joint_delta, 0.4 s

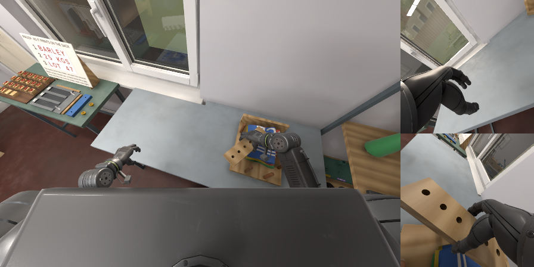R joints -16 28 1 121 43 -68 -27, 376 -230 156, 0 0 -100, 79 62 -1, 65, tips 13 -2 105, 20 76 105, 5 76 105, -8 35 47, -18 35 43. L joints -42 15 19 130 36 -45 -17, 314 300 161, 20 -3 -98, -97 14 -20, 40, tips 12 -13 104, 20 -66 105, 5 -66 105, -8 -34 55, -18 -33 50. Torso joints 849. Base. Head 0 62. Camera 115 0 760, 47 0 -88, 0 -100 0

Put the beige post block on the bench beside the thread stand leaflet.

R762494284322560486435485t500517501i499489500m500491499r500499501l500500500 L500501500499502501500500t501500500i500500500m500500500r500500500l501500500 B500500500
